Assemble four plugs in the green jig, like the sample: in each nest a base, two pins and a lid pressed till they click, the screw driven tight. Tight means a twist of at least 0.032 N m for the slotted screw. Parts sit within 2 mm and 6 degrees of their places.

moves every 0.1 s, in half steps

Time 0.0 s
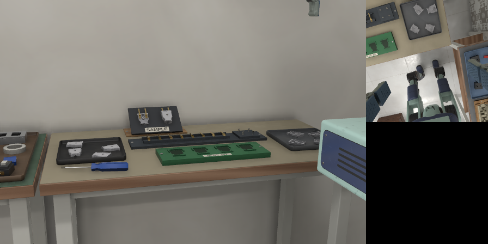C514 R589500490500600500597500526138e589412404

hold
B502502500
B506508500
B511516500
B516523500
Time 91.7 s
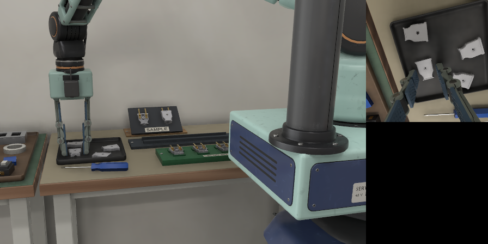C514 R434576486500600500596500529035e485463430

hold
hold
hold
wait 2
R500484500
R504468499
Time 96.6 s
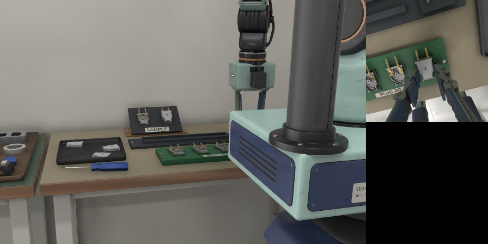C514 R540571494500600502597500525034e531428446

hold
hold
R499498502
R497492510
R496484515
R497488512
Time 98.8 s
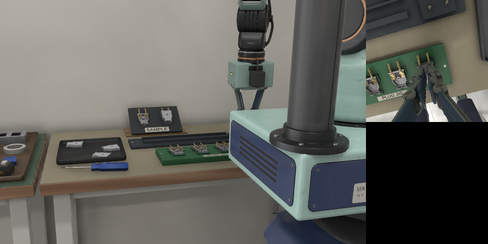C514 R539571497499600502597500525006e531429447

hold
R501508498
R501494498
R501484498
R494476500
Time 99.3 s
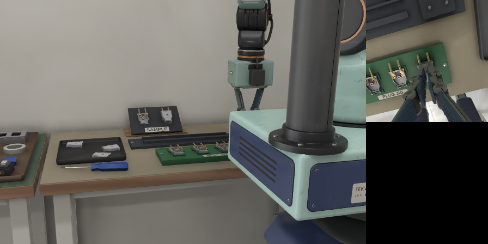C514 R539570496500600502597500525006e531428446

R461472500500508500500
R423472502500518500531e456500462
R394478501500534500500e438510459
R382484502500548500500e430520459
R378490501500554500500e427528462
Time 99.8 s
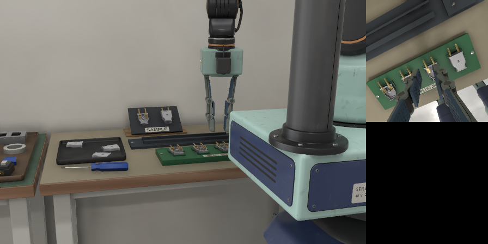C514 R518563497500600502600500501032e519429436

R373494502499556502500e428534466
R371500501499556502500e430542469
R375504502499556502500e433546472
R373506502501556502500
R375506502501554502500
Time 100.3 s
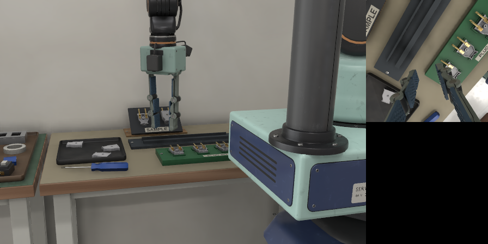C514 R484563497501600501587500451037e499441428

R378512501499554502500
R382516500499556502500
R401518501501556502500
R423518500501554502500
R452516502501540502500
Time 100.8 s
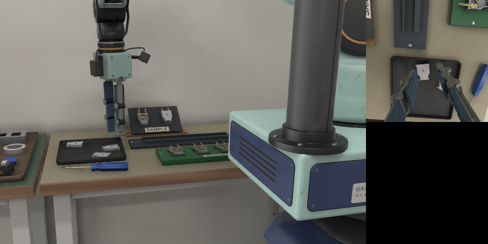C514 R455567496501600500552499415037e486458425

R473514501501524504500e486524496
R489506501501512502500
hold
hold
hold
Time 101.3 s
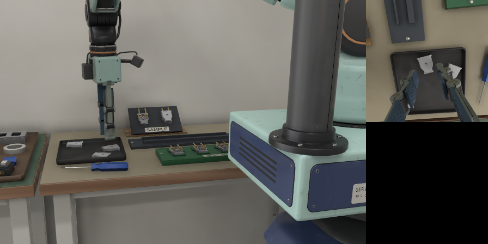C514 R452568497500600501542500409037e484461425

R500502500
hold
R500510500
R498526499499500502500
R498536499
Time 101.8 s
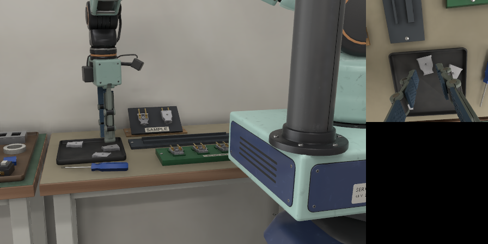C514 R451571497500600500542500409037e484462425

R500530500
R500520500
hold
R500504500
R498500499500500500484
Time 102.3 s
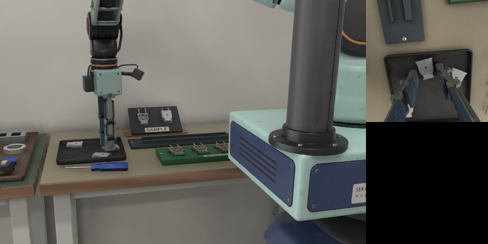C514 R451576497499600500542501409037e483464427

hold
R500500500
hold
hold
hold
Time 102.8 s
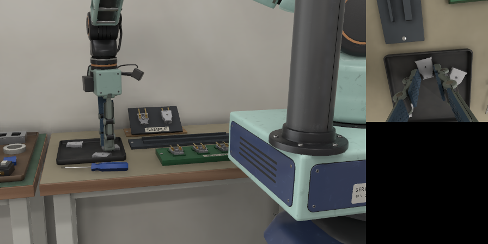C514 R451576497500600500542500409029e483465427

R500484500
R504468499
R530460498500492500500
R557460494500482500500
R581464492498468499500
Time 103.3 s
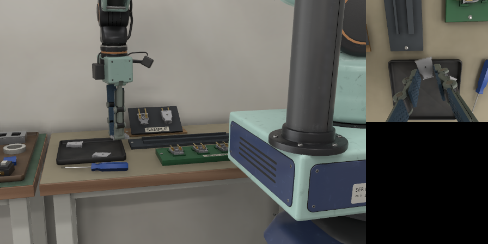C514 R459567496499600501550501413029e487456425

R596472490499454498500e540438496
R604480490499446498500e543440501
R606484489499444498500
R610490490499444498500
R610494490499446498500
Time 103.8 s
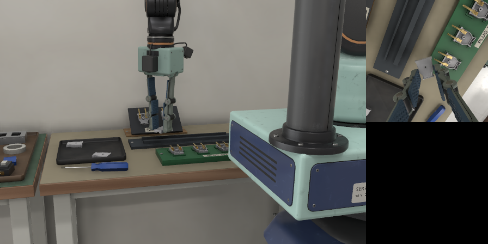C514 R488563493499600500586501448029e501439426

R608496491501446498500
R608500491501444498500
R606506491499444498500e554470525
R602510492499444498500e551476526
R587512492499446498500e546482529
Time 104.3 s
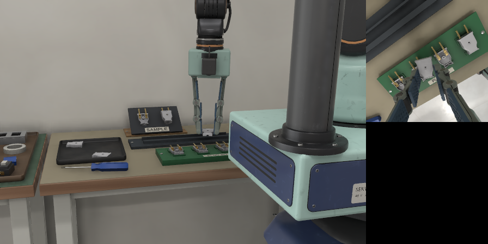C514 R516564491499600500600501498029e517429433

R568514493498448499500e540488527
R544516497500460500500
R523512500501476498500
R510506501501488498500
hold
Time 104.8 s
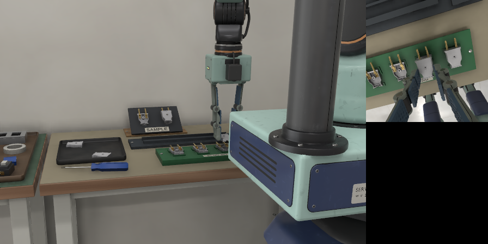C514 R525567490500600500597500524029e524427438

hold
hold
R501510498
R501518498501498502500
R500516500
R500508500
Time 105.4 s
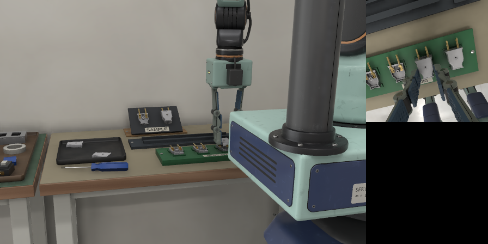C514 R525570490499600501597501525029e524428440

R500504500
hold
hold
R500502500
R500504500
R500506500
